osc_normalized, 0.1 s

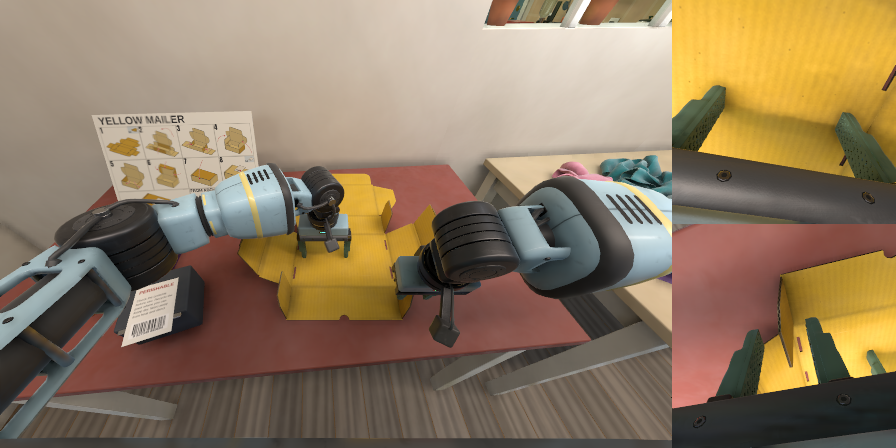R 407 -147 97, 21 1 -98, -1 100 1, 39. L 564 30 15, 0 0 -100, -1 100 0, 99. Base. Head 0 46. Camera 205 1 493, 70 0 -72, 0 -100 0

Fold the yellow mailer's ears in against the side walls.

[0.006, 0.003, -0.080, 0.000, 0.000, 0.000, 0.62, 0.000, 0.000, 0.000, 0.000, 0.000, 0.000, -0.82, 0.000, 0.000, 0.000, 0.000, 0.000]
